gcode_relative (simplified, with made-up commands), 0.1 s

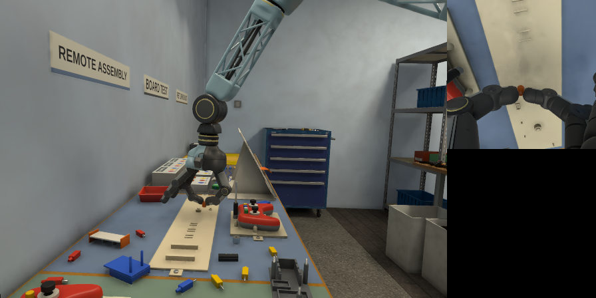R 607 -483 843, 4 -3 -100, 87 -49 5, 5, tips 0 -16 158, 30 113 166, 0 12 160, -30 113 166. Camera 775 347 1103, -26 -96 -11, -97 26 3

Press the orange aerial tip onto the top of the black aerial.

G91 G1 X-3.4 Y3.4 Z21.2 A-0.1 B-0.1 C0.5 S0.0
M100 (index) 0.0 -1.8 1.4
M100 (ring) 0.0 -2.8 0.9
